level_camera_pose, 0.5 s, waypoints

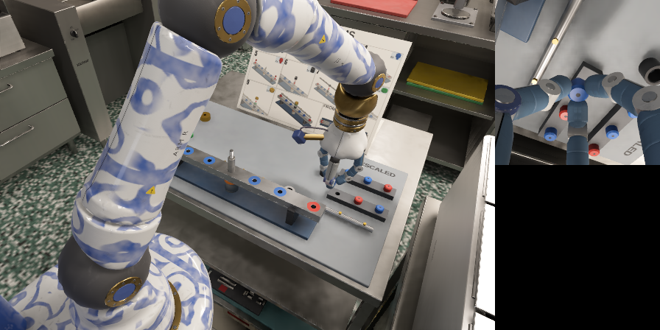R 202 517 513, 1 100 0, 51 -1 86, 13, tips 0 -14 146, 13 8 146, -12 7 146. Base. Camera 598, 2 68 73, 100 -3 0
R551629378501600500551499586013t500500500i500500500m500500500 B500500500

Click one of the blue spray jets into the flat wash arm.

R525617370500600500551500586000t500509496i489493494m511493494
